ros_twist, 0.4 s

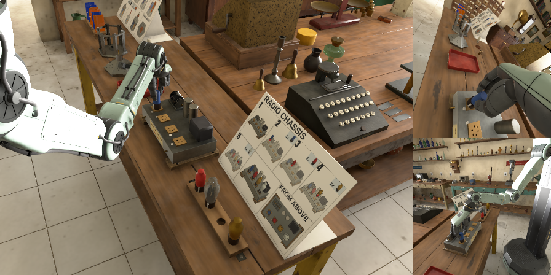R 782 208 941, 2 1 -100, 93 36 2, 19, tips 19 37 148, 31 74 150, 8 76 149, -14 51 67. Base. Camera -118 -428 1683, 69 32 -65, 47 -88 7

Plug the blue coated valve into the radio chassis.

twist: {linear: {x: -0.001, y: -0.002, z: 0.022}, angular: {x: 0.00, y: 0.00, z: 0.00}}
gripper: {position: 0.021}
thumb: {thumb_x: 0.000, thumb_y: -0.010, thumb_z: 0.001}
index: {index_x: 0.001, index_y: 0.007, index_z: -0.002}
middle: {middle_x: 0.000, middle_y: 0.010, middle_z: 0.001}
ring: {ring_x: 0.000, ring_y: 0.000, ring_z: 0.000}
cmd_vel: {linear: {x: 0.000, y: 0.000}, angular: {z: 0.000}}
